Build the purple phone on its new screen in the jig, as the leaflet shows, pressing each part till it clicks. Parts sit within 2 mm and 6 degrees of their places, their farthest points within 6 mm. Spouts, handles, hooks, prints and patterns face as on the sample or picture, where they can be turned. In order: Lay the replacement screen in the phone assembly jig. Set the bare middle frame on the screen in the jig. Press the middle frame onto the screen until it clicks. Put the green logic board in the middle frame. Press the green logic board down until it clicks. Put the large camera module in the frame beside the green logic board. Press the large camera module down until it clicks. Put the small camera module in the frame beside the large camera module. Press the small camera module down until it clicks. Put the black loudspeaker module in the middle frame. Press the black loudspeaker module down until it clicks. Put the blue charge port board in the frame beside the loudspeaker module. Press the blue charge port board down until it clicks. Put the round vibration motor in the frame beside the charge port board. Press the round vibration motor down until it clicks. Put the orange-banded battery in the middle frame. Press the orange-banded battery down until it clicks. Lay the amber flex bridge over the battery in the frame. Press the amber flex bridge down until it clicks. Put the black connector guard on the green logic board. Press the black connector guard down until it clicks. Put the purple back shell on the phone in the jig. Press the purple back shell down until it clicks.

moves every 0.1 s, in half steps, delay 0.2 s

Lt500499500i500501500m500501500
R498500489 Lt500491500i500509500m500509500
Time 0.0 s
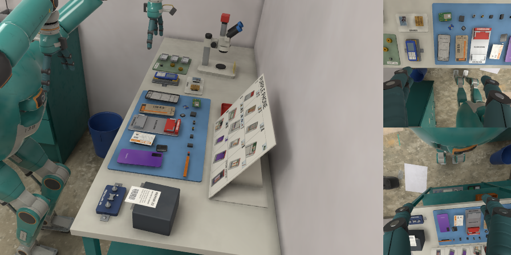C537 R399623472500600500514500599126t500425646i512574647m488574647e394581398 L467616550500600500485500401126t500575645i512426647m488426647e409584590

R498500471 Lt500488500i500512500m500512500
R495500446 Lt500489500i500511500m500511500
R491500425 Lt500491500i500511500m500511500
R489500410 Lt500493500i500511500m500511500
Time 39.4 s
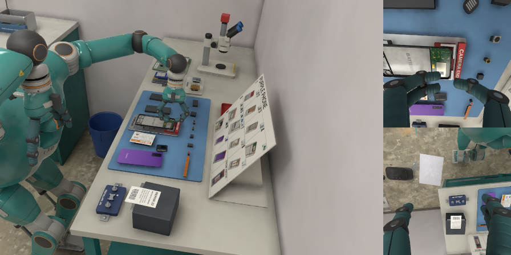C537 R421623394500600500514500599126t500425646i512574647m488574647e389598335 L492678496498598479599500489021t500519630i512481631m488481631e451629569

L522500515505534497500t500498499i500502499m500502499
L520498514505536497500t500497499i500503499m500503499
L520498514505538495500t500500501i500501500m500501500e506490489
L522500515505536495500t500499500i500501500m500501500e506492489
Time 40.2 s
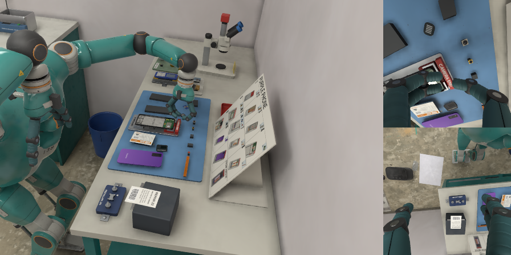C537 R421623394500600500514500599126t500425646i512574647m488574647e388598335 L500678502494599487583498444016t500517629i512485630m488484630e454629565

L520500512505536495500i500500501
L520500514505536495500t500501501i500499501m500499501
L520498514505536497500
L520500514505536497500
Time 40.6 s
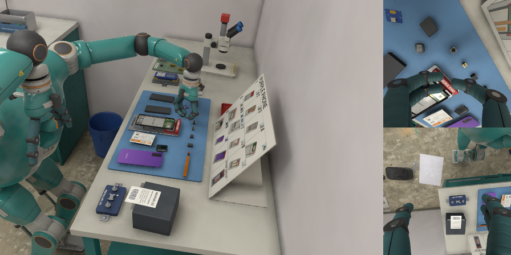C537 R421623394500600500514500599126t500425646i512574647m488574647e388598335 L505678505495600492565498424013t500515629i512486630m488486630e455629562

L520502514505536497500
L520504514505536497500
L518508512505536497500
L514512511505536495500
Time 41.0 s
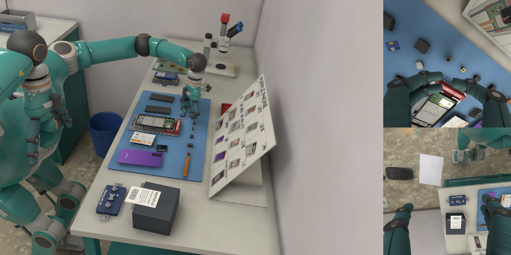C537 R421623394500600500514500599126t500425646i512574647m488574647e388598335 L509678508496600497541499409014t500516629i512485631m488485631e456629560

L513518509503534495500
L507522505503528496500
L502524502502520498500
L500514500502510500500
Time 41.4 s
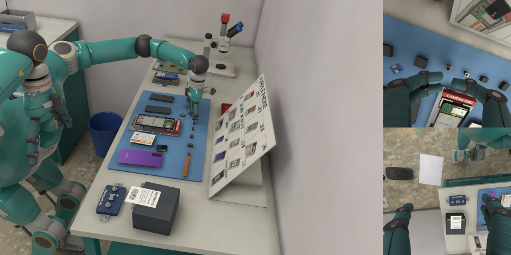C537 R421623394500600500514500599126t500425646i512574647m488574647e388598335 L513680511499600501516501401014t500516629i512485631m488485631e457629559

L500506500500504500500
hold
hold
hold
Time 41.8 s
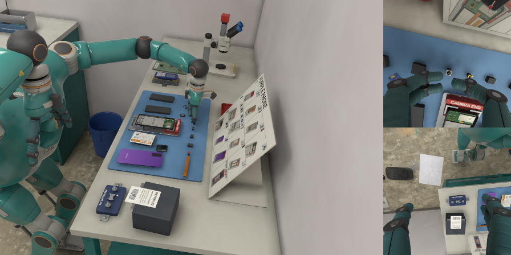C537 R421623394500600500514500599126t500425646i512574647m488574647e388598335 L513683511500600502506502400014t500516629i512485631m488485631e457631559

L500510498
L503518496
L503520496
L502516498
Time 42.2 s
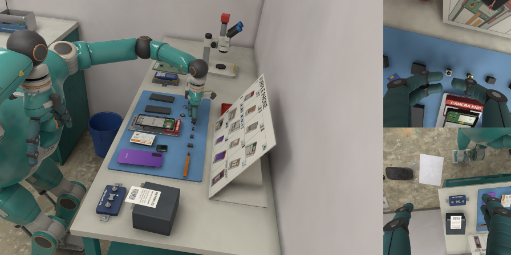C537 R421623394500600500514500599126t500425646i512574647m488574647e388598335 L513684511500600502506502400014t500516629i512485631m488485631e457631559

hold
hold
hold
Lt500495500i500505500m500505500
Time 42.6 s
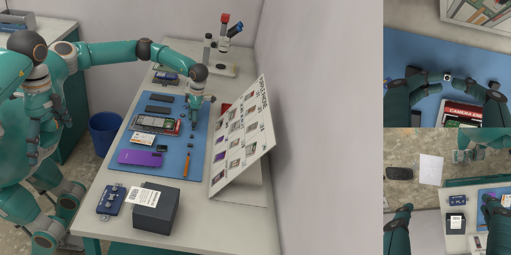C537 R421623394500600500514500599126t500425646i512574647m488574647e388598335 L514688511500600502506502400014t500516629i512485631m488485631e457633559

hold
Lt500495500i500505500m500505500
Lt500496500i500505500m500505500
Lt500501500i500501500m500505500
Lm500505500
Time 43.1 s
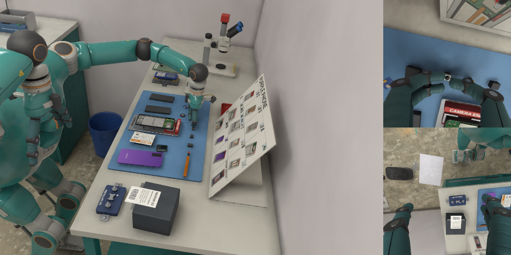C537 R421623394500600500514500599126t500425646i512574647m488574647e388598335 L514687511500600502506502400006t500512630i512489631m488489631e457633559

Lt500499498i500502498m500500499
L500502500t500496498i500504498m500501498
hold
hold
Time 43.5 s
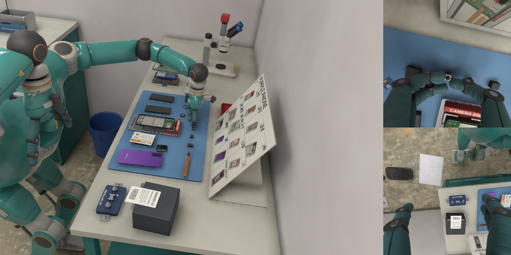C537 R421623394500600500514500599126t500425646i512574647m488574647e388598335 L514687511500600502506502400004t500512630i512490631m488494631e457633559

L500498500
L500494500
L500482500
L496470499
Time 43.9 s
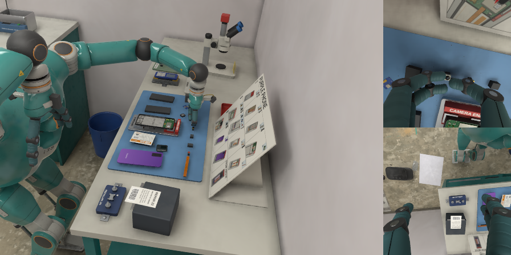C537 R421623394500600500514500599126t500425646i512574647m488574647e388598335 L513687511500600502506502400003t500511630i512490631m488494629e457633559

L480458496
L459454490
L434468483
L418488482
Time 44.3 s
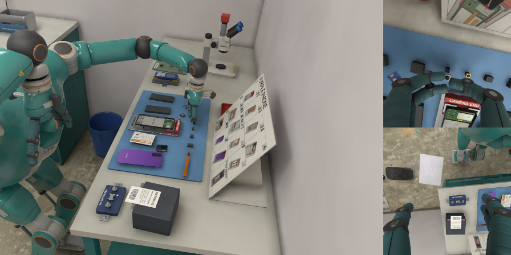C537 R421623394500600500514500599126t500425646i512574647m488574647e388598335 L512681510500600502506502400003t500511630i512489631m488494629e457630560

L420504482500500500500
L432512484
L455520489e488500518
L480524496
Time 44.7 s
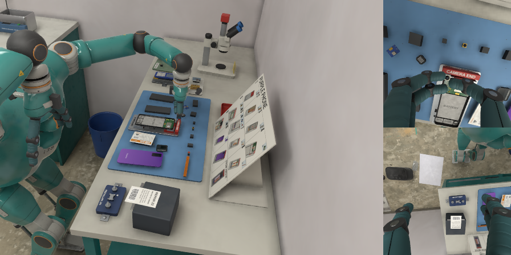C537 R421623394500600500514500599126t500425646i512574647m488574647e388598335 L496678507501600502506502400003t500511630i512489631m488494629e453628566

hold
L500506500
hold
hold
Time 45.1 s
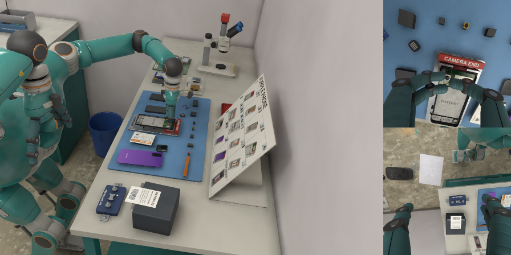C537 R421623394500600500514500599126t500425646i512574647m488574647e389598335 L490681505500600502506502400003t500511630i512489631m488494629e451628568

hold
L502502500
L502506498498502500500
L500508498
L500506500500500500500
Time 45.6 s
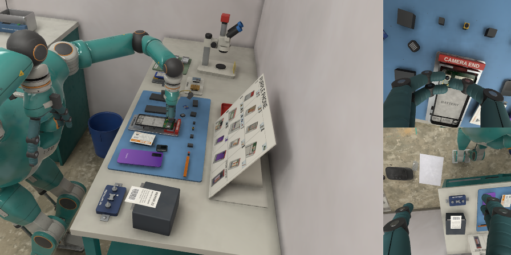C537 R421623394500600500514500599126t500425646i512574647m488574647e389598335 L490682505500600502506502400003t500511630i512489631m488494629e451629568

L500506502
hold
L500502500
hold
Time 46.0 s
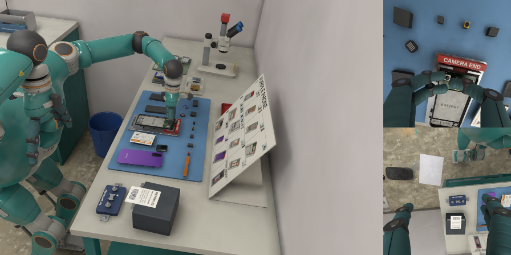C537 R421623394500600500514500599126t500425646i512574647m488574647e389598335 L490684505500600502505502400003t500511630i512489631m488494629e451629568

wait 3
Lt500499499i500503498
Lt500501500i500501500
Lt500502500i500498500m500498500
Lt500503500i500496500m500497500
Lt500504500i500495500m500495500
hold
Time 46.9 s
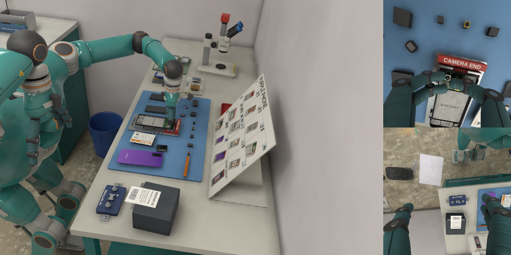C537 R421623394500600500514500599126t500425646i512574647m488574647e389598335 L490684505500600502505502400004t500512630i512490631m488494629e451629568

Li500496501
hold
Li500497501
hold
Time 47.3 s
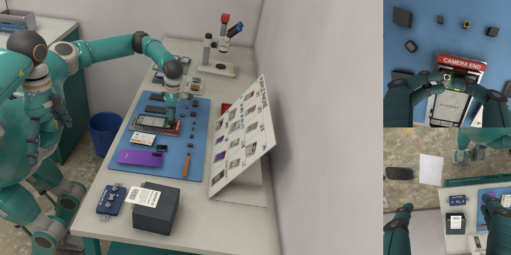C537 R421623394500600500514500599126t500425646i512574647m488574647e389598335 L490684505500600502505502400012t500516630i512485631m488489629e451629568

hold
L502496502i500498501
L503490507
L504492511498498500500i500501500m500498500
L505498513496498499500i500502499m500497501
L505502513
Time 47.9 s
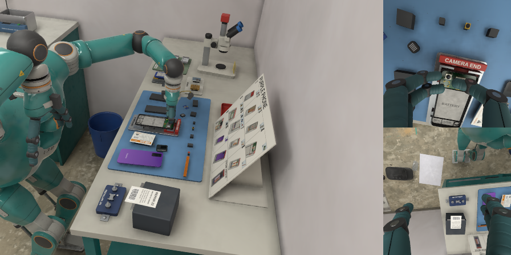C537 R421623394500600500514500599126t500425646i512574647m488574647e389598335 L491682506500600502505502400014t500516630i512483632m488489629e451629569

L504504509t500499500
L501504504500500502500m500499501
hold
Li500501500
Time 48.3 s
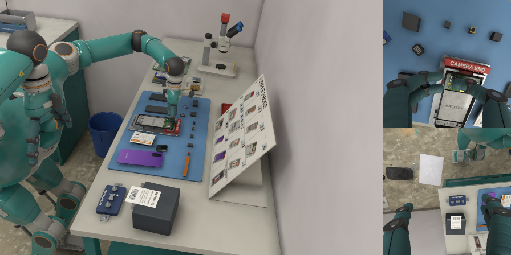C537 R421623394500600500514500599126t500425646i512574647m488574647e389598335 L492683508500600500506500400014t500516630i512485631m488486630e450629571

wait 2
L498500498
L499502496
hold
L500504500
L500510500
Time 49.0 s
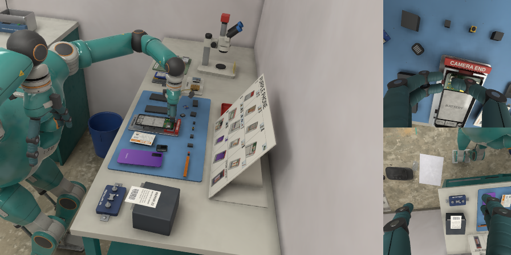C537 R421623394500600500514500599126t500425646i512574647m488574647e389598335 L491683508500600500506500400013t500515630i512485631m488486630e450629570

L500516500
L500522500
L500528502t500502502
L499532504
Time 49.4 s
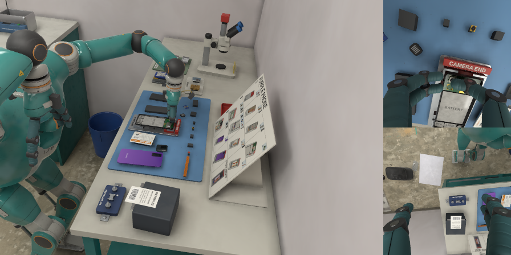C537 R421623394500600500514500599126t500425646i512574647m488574647e389598335 L491684508500600500506500400012t500514628i512486631m488486630e450630570

L499536506t500504505
L499536506502498502500t500504507
Lt500505508
Lt500505509i500499502
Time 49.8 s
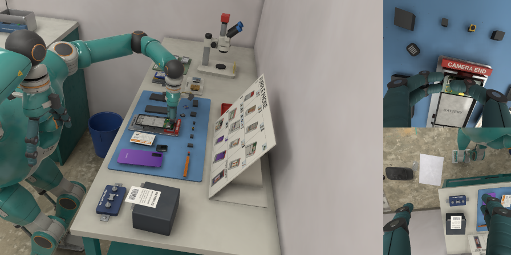C537 R421623394500600500514500599126t500425646i512574647m488574647e388598335 L491685507501600499506499400011t500513624i512486629m488484631e450630571

L499532506t500506510m500502500
L499518506t500507511
L499502506i500498502m500503500
L499486506t500508511i500499501
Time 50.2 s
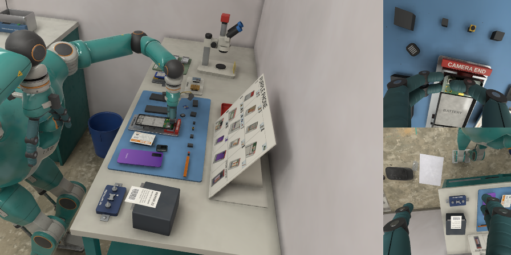C537 R421623394500600500514500599126t500425646i512574647m488574647e388598335 L491685507501600498506498400011t500513625i512486630m488484631e450630571

L499472504t500508510m500501500
L500468500i500501500
L500472498t500499498i500501499m500499500
L500486500t500495494
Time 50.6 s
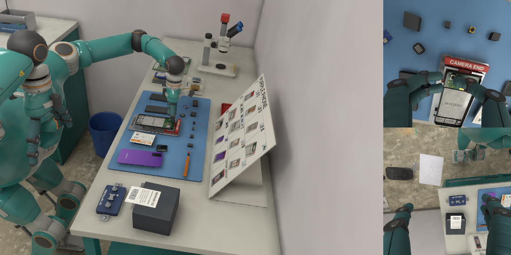C537 R421623394500600500514500599126t500425646i512574647m488574647e389598335 L491680508500600499507499400018t500520636i512485631m488487631e450629571

L500496500t500495493
hold
hold
L500500500
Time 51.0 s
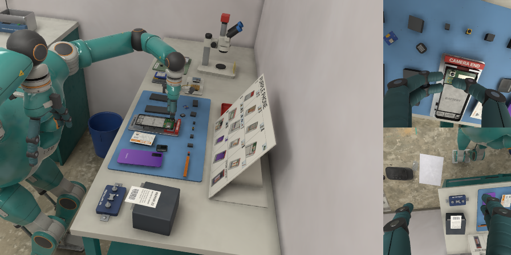C537 R421623394500600500514500599126t500425646i512574647m488574647e389598335 L491678508500600500507500400013t500516631i512486630m488486631e450627570

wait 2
L500506500
L500514500
L500518500
L500516498500502500500
L500516498
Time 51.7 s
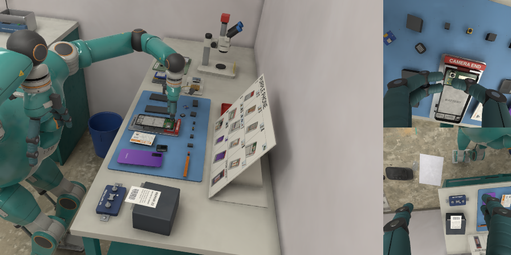C537 R421623394500600500514500599126t500425646i512574647m488574647e389598335 L491680508500600500507500400013t500516630i512486630m488486631e450628570

L500516500
hold
L500502500
hold
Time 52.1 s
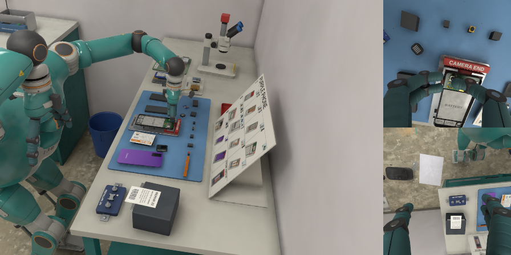C537 R421623394500600500514500599126t500425646i512574647m488574647e389598335 L491683508500600500506500400013t500516630i512486630m488486631e450629570

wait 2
L500502500
hold
L500504500
L500506500
L500506500500494500500
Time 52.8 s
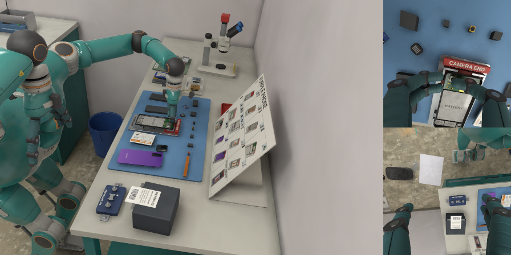C537 R421623394500600500514500599126t500425646i512574647m488574647e389598335 L491683508500600500506500400013t500516630i512486630m488486631e450630570

L500506500500490500500
L500512500502492500500
L500518502
L500522502
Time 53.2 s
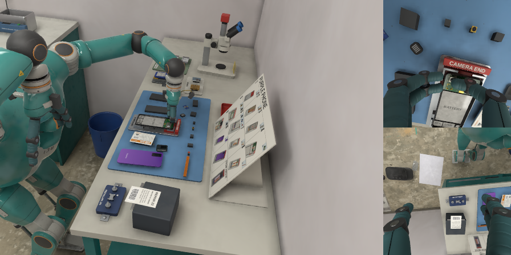C537 R421623394500600500514500599126t500425646i512574647m488574647e389598335 L491684508500600499510499400013t500515629i512486630m488486631e450630570

L499528504
L499532504t500502504e500502500
L499536506t500503505e500506500
L499536506t500504506m500503499
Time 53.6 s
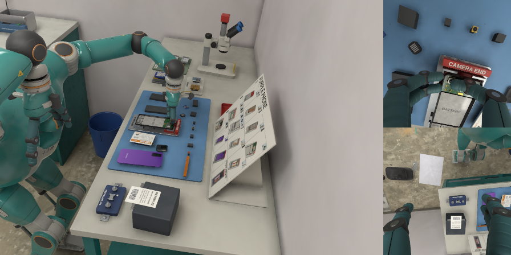C537 R421623394500600500514500599126t500425646i512574647m488574647e389598335 L491685507501600500511499401012t500514625i512486630m488484631e450631570

Lt500504507i500499501
Lt500505509i500499502m500504499
Lt500506510
Lt500506511i500499503m500505500
Lt500507511m500505499
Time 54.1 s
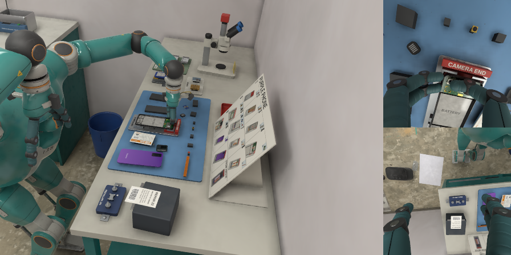C537 R421623394500600500514500599126t500425646i512574647m488574647e388598335 L491685507501600499511499401012t500513624i512486629m488483631e450630570

Lt500508512m500506499
Lt500509512m500506498
L499534506t500510513m500507498
L499520506
L499506506t500511513i500498502m500507497
L499490506t500512512i500499500m500507497
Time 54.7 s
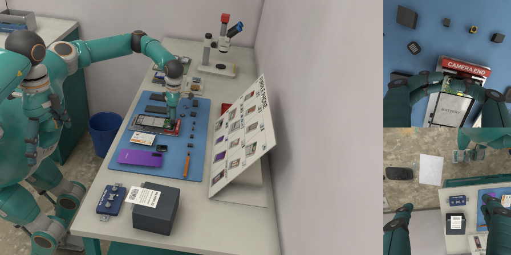C537 R421623394500600500514499599126t500425646i512574647m488574647e388598335 L491685507502600499511499401011t500513626i512486631m488483632e450630570

L500476502i500500499m500506497
L500472498t500509506m500499500
L500474498t500502499m500496501
L500486500t500494492
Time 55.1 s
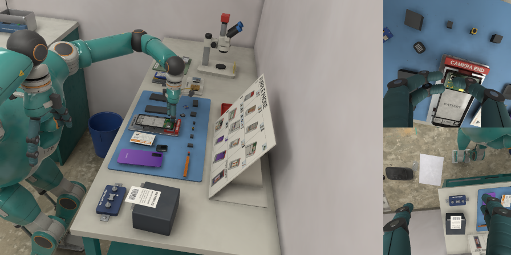C537 R421623394500600500514500599126t500425646i512574647m488574647e389598335 L491680508500600500511500401018t500523638i512485631m488490629e450628570

Lt500492491m500497501
hold
L500500500t500497497
hold
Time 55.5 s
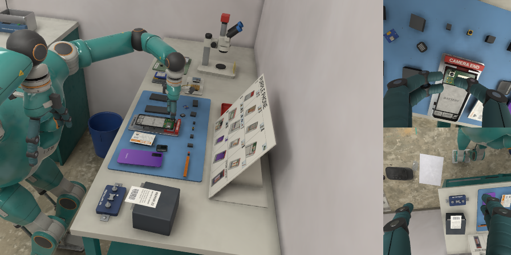C537 R421623394500600500514500599126t500425646i512574647m488574647e388598335 L491678508500600500511500401016t500519633i512485631m488487630e450627570

hold
hold
L499498506498504500500t500505500i500495500m500494500
L500496510498510500500
L500506508500508500500
